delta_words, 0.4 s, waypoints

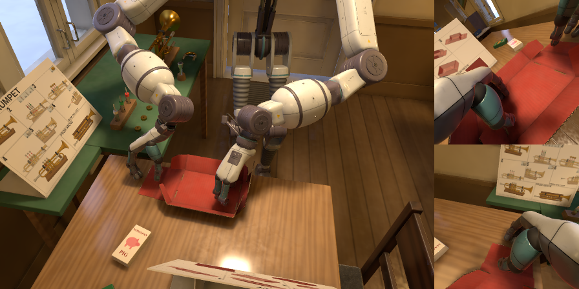R -222 810 699, 5 90 -43, -95 18 26, 51, tips 21 23 153, 30 94 155, 6 94 154. L 45 829 653, 0 100 0, 48 0 88, 50, tips 21 -23 153, 30 -93 155, 6 -94 154. Camera 1591, 1 69 72, 100 -1 0

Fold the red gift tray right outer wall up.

R right 4 down 12 near 1 tipaway 0t500500500i500500500m500499500 L right 1 down 13 away 1 tipaway 0t504500500i500499500m500500500
